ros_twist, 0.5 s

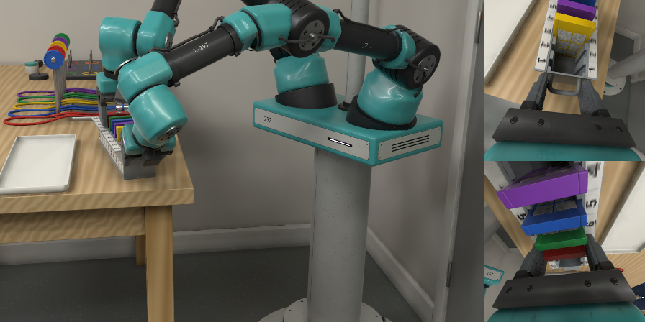R 708 -40 904, -5 -16 -99, 95 -31 0, 64. L 774 158 881, -24 -75 -62, -95 31 0, 54. Camera 1469 1327 1315, -60 -73 -32, -78 63 1

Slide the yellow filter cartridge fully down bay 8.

right_twist: {linear: {x: 0.001, y: 0.004, z: 0.023}, angular: {x: 0.00, y: 0.01, z: 0.00}}
right_gripper: {position: 0.073}
left_twist: {linear: {x: 0.000, y: 0.000, z: 0.000}, angular: {x: 0.00, y: 0.00, z: 0.00}}
left_gripper: {position: 0.044}
